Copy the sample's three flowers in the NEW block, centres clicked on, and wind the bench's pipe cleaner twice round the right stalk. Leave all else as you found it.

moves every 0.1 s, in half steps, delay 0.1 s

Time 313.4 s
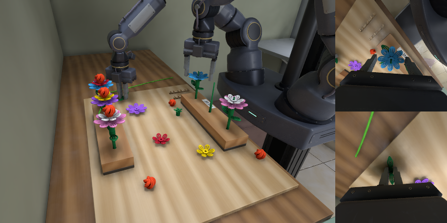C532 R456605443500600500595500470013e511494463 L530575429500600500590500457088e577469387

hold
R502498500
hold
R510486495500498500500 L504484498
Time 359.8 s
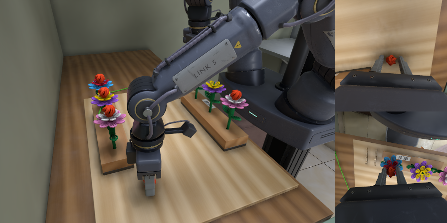C532 R530565429510599507559500419026e558462479 L492605333500600500511500401043e554500342

R502506502
R502506502
R502506502 L500498502
R502504502
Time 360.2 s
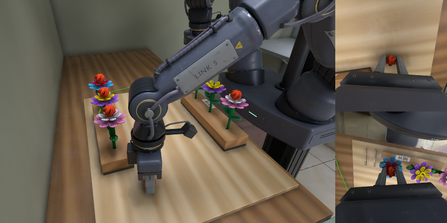C532 R530567429510599507559500419026e557462479 L492605333500600500511500401028e554499342

hold
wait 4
R500500502
hold
hold
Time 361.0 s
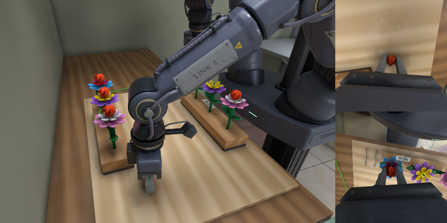C532 R530567429510599507559500419026e557462478 L492605333500600500511500401026e554499342

hold
R502502500
R502502500500500500514
R502502502
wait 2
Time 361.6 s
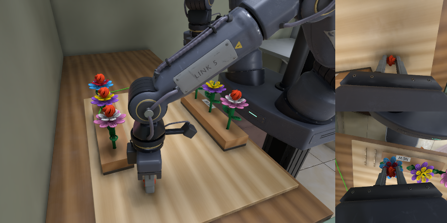C532 R530568429510599507559500419026e557462478 L492605333500600500511500401026e554499342

hold
hold
R502496500
R504482502
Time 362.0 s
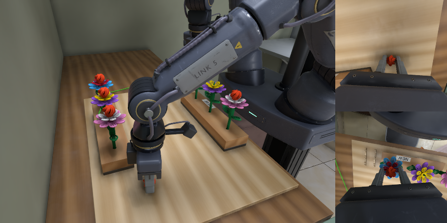C532 R530568429510599507559500419040e557462478 L492605333500600500511500401026e554499342

R506468501
R506462503
R506466501500500500469
R504478502
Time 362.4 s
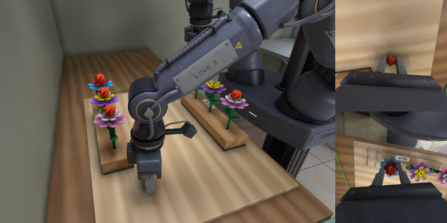C532 R531563429510599507559500419040e559462481 L492605333500600500511500401026e554499342

hold
hold
hold
hold
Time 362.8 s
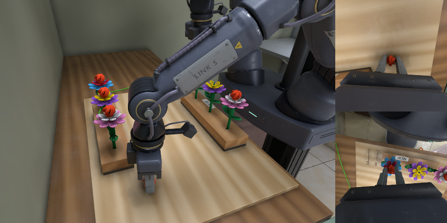C532 R531560429510599507559500419013e560462483 L492605333500600500511500401026e554499342

hold
R502504500
R502510500
R502514502
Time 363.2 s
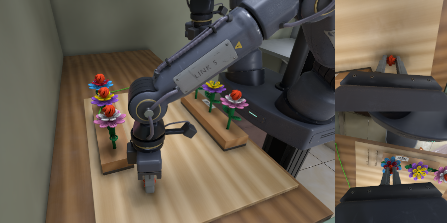C532 R531561429510599507559500419007e560462483 L492605333500600500511500401026e554499342

R502514502
R502514502
R502516502
R502514502
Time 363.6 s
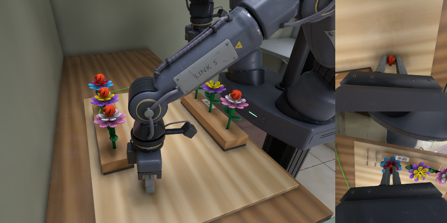C532 R531563429510599507559500419007e559462481 L492605333499600500511500401026e554499342

R502512502
hold
R502510504
hold
hold
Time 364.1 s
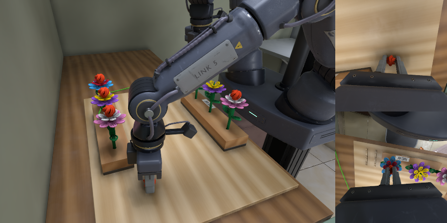C532 R531564429510599507559500419007e559462481 L492605333500600500511500401026e554500342

R495494511500500502523 L509476513
R482484524498500502500 L521454528
R458498546495500507500 L537440555
R436524564493502509500 L553442575
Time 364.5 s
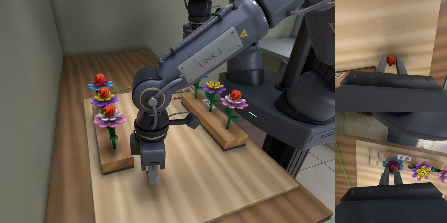C532 R528562432509599506559500419020e560462483 L494600337499600500511500401026e557496343

R425544575493502511500 L560442587
R423550578495502511500 L562442586
R423548576495502513500 L560442585500500498500
R423544576493502513500 L562442586
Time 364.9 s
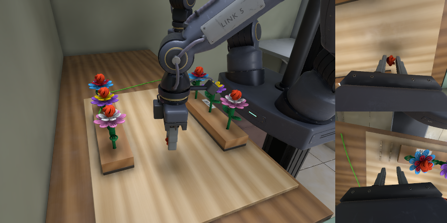C532 R512571447502600501558500419030e558463487 L506588355499600500511500401026e567482351

R423544576493502511500 L562442586
R421546576493504511500 L563442588
R421546576493504513500 L560442587
R421546576493502513500 L562442586
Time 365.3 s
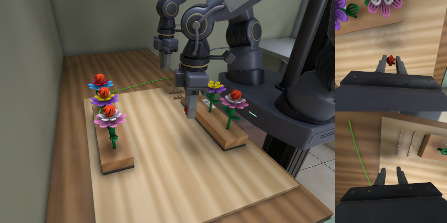C532 R496581462495600496556499417030e551465486 L518576373500600500511500401026e578471358

R423544576493502513500 L562440586
R425544573493502513500 L558446583
R423544574493502513500 L546468566
R425544573493502511500 L535490547
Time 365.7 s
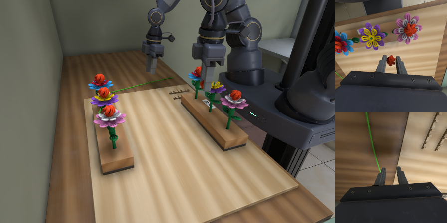C532 R480590478487599491555500417030e539471488 L530565390499600500511500401026e590465362

R435536560495502509500 L518502522
R456524542497502508500
R476512522
hold
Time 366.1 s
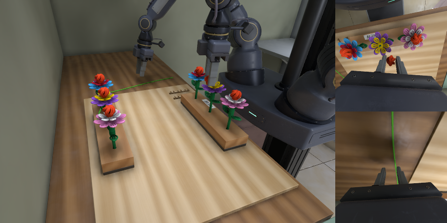C532 R468597489481598488554500416030e529479494 L533565394500600500511500401026e592464364

hold
hold
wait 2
R502496498
R502496496 L502498498
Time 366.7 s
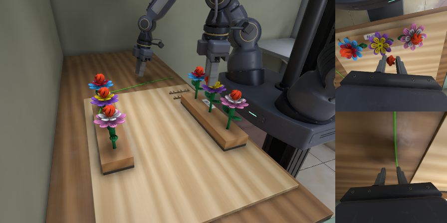C532 R467597490481597488554500416030e529480495 L533565394500600500511500401026e592464364

hold
hold
hold
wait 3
L516502519
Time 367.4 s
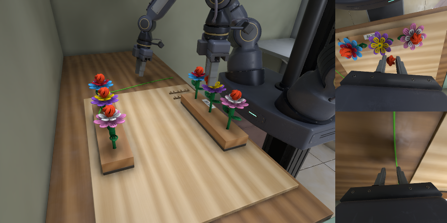C532 R467597489481597488554500416030e529480495 L533565394500600500511500401026e592464364

L530504539
L535504549
L532504543
L521506526
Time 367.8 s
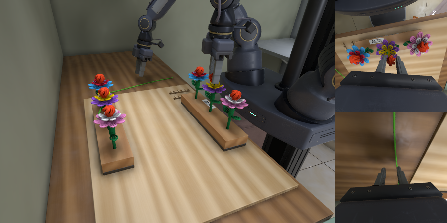C532 R467597489481597488554500416030e529480495 L538565402500600500511500401026e593464366

L509506511
L502506500
L502506498
L504506498
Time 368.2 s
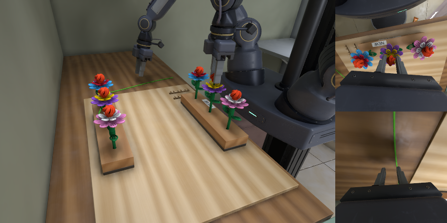C532 R467597489481597488554500416030e529480495 L539567404500600500511500401026e593464367

L502506500
L502504500
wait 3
L502502498500500500514
hold
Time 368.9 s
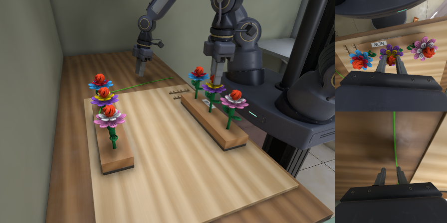C532 R467597489481597488554500416030e529480495 L540568404500600500511500401026e592464367

hold
hold
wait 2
L504496500
L504484500
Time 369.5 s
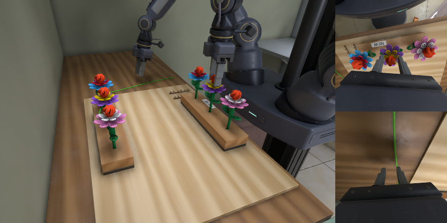C532 R467597489481597488554500416030e529480495 L539568404500600500511500401040e592464367

L502468500
L502462498
L502464498500500500469
L502478498
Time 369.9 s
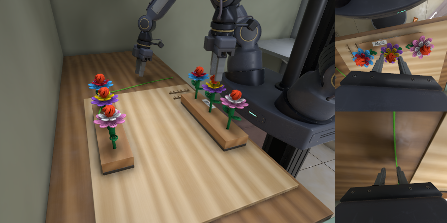C532 R467597489481597488554500416030e529480495 L539563404500600500511500401040e595463366

hold
hold
hold
hold
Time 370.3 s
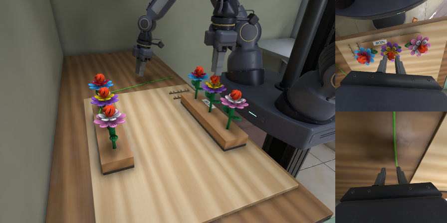C532 R467597489481597488554500416030e529480495 L539560404500600500511500401015e596463366

hold
L502506500
L502510500
L502514500
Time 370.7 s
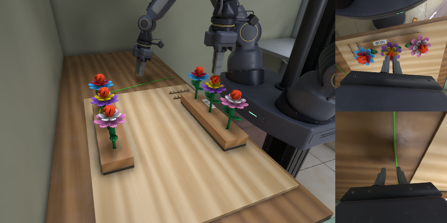C532 R467597489481597488554500416030e529480495 L539561404500600500511500401008e595463366

L504514498
L504514498
L504516498
R502498500 L502516498
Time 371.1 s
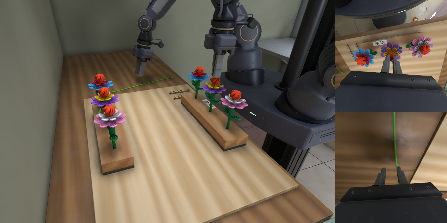C532 R467597489481597488554500416030e529480495 L539563404500600500511500401008e594463366

L504514498
hold
hold
hold
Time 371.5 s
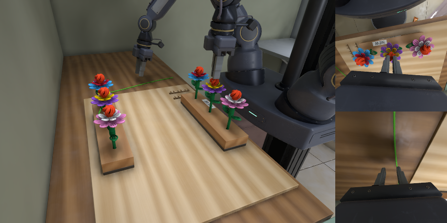C532 R467597489481597488554500416030e529480495 L539564404500600500511500401008e594463366

L503490490500498500522
L500472476
L491472445500494500500
L484484413500490500500
L480496393500486500500
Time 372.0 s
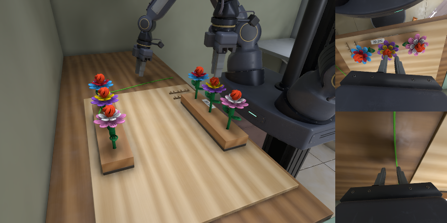C532 R467597489481597488554500416030e529480495 L538560399500600500513500401026e597463364

L480498391500486500500
L480498391500488500500
L480498391498488500500
L477498390498486500500
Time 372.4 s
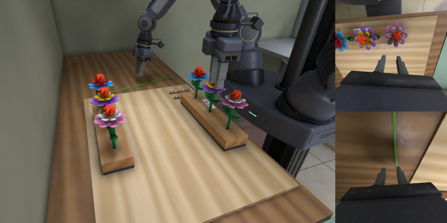C532 R467597489481597488554500416030e529480495 L534560377500600501522500402030e600464358

L478500392500486502500
L480500393500488502500
L480500399498488500500
L484498417498490500500
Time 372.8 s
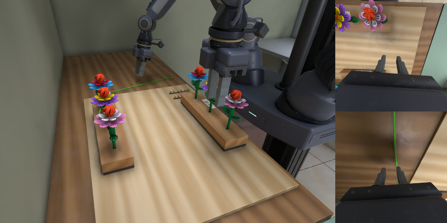C532 R467597489481597488554500416030e529480495 L529560354500600501531501405030e599465353

L488498441500492500500
L495498468
hold
hold
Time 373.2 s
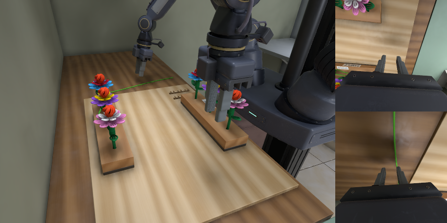C532 R467597489481597488554500416030e529480495 L526560341500600501537501407030e596467351

hold
hold
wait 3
B496500500
B483499500
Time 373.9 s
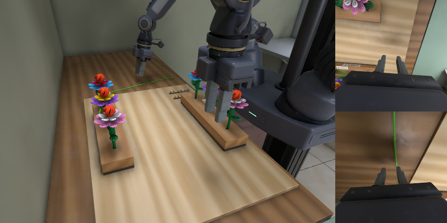C532 R467597489481597488554500416030e529480495 L526560341500600500537500407030e596467351

B467499499
B453499499
B449499499
B455498499
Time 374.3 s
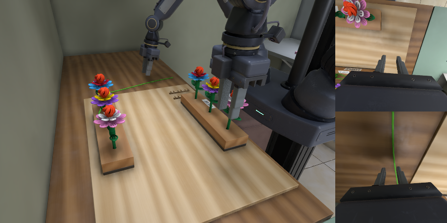C532 R478597494481597488554500416030e540479500 L537560346500600500536500407030e608466355

B469498499
B486499500
hold
hold
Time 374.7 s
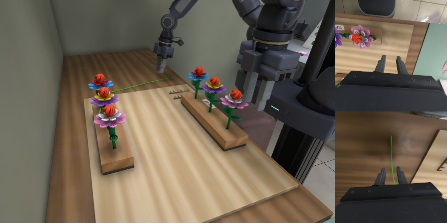C532 R492597500481597488554500416030e552480505 L550559352500600500536500407030e619467361

L502500500
hold
hold
hold
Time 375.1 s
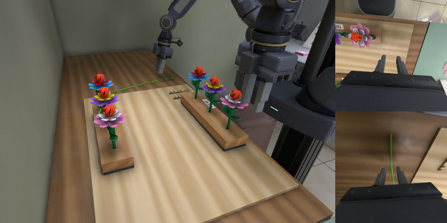C532 R491597500481597488554500416030e552480505 L549560352500600500536500407030e619467361

hold
R502512500500502500500
R504528500
R504538498500504500500
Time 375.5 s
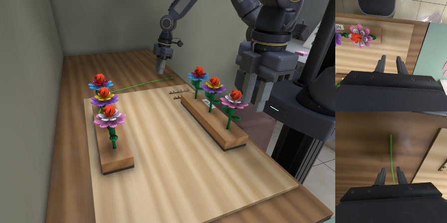C532 R491599500481597488553500415030e552480505 L549560352500600500536500407030e619467361

R504536498
R504534498500504500500
R502530500500504500470
R502518500
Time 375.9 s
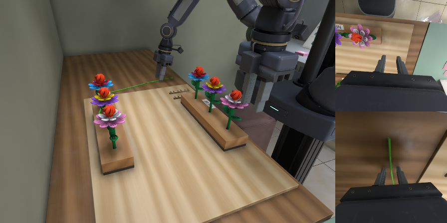C532 R491607499481597489551500414030e547484505 L549560352500600500536500407030e619467361

hold
hold
hold
hold
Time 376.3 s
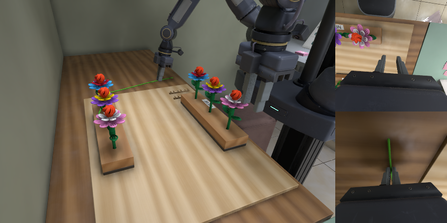C532 R491608499481597489550500414005e546486505 L549560352500600500536500407030e619467361

hold
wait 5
R500474504498510502500
R501446508498522504500
R501426512499530506500
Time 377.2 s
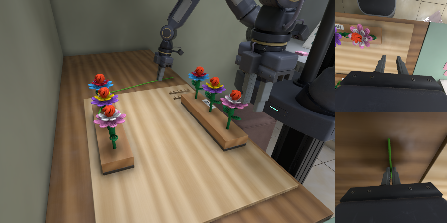C532 R491607500480597489549500413005e547485505 L549560352500600500536500407030e619467361

R505424514497526506500
R516432519490502505500
R532446521484474505500
R542464520480454506500
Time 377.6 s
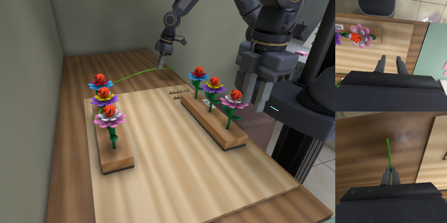C532 R492592503475596489536499407005e557476505 L549560352500600500536500407030e619467361

R544476516480444506500
R544482514482438506500
R543486512484436504500
R541488510484436500500
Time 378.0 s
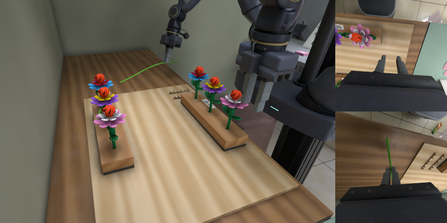C532 R501587506479592468567489427005e566476517 L549560352500600500536500407030e619467361

R535490507486436497500 L500498504500498500500
R531492505489436495500 L488500523500488500500
R528494501491436493500 L472500547500478500500
R524496500491436491500 L456502570500468500500
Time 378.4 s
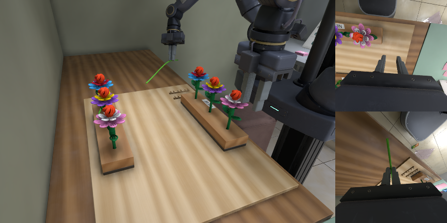C532 R508585508499588453592483466005e564479522 L548560354500600500539500408030e618467361

R522496498493438489500 L450502585500460500500
R525496488495436486500 L445502594500456500500
R529498471497440486500 L444502592500456500500
R535500440498454484500 L446504589500456500500
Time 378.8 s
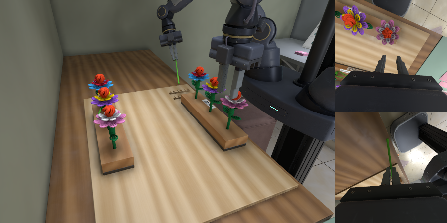C532 R513584508528585455596474511005e557485523 L537560370500600500562500422030e608468368

R540504416502474480500 L448510587498456498500
R549506401504494478500 L450524583495458490500
R555510404504514478500 L453540579492462483500
R564514416504532482500 L459558572490466475500
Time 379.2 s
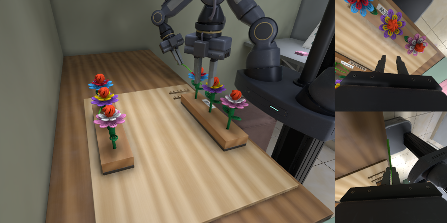C532 R520585493548580463587462531005e551487518 L526563388504600498583496444030e595472380

R568518431505540485500e517480488 L465568560489472469500
R564524438505542491500e519480490 L475576553486476463500
R553526441506538497500 L488578541486480459500
R543526442506536499500 L508570523488488461500
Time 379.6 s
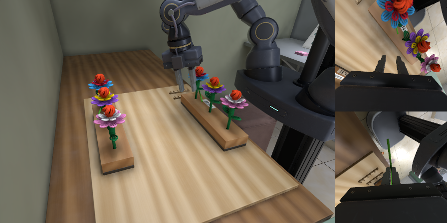C532 R533589477546576454587451508005e554483515 L518576402527596493589473464030e574490394

R537526442506534499500 L523556506491494467500
R529522447504530500500 L520528496496498482500
R522518454502526500500
R511510471502518500500 L502498500500500500500
